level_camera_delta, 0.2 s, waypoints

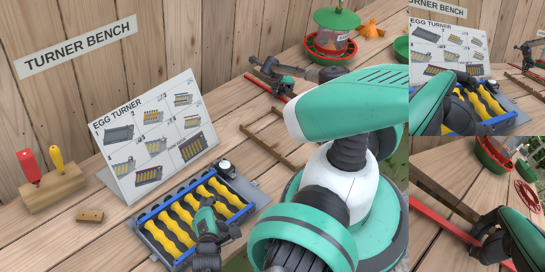R 321 1105 1395, 1 100 0, 74 -1 67, 12, tips 15 32 124, 24 59 126, 6 59 126, -10 41 66, -22 40 59. L 65 1009 722, 51 59 62, 57 31 -76, 74, tips 15 -2 125, 24 -91 125, 6 -92 125, -10 -40 66, -22 -40 59. Base. Camera 1123, 1 70 72, 100 -1 0

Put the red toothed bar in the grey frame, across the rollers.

R500500500500500500491t500504500i500494500m500494500r500500499l500500500 L500500500t500500500m500500500r500500500l500500500 B500500500
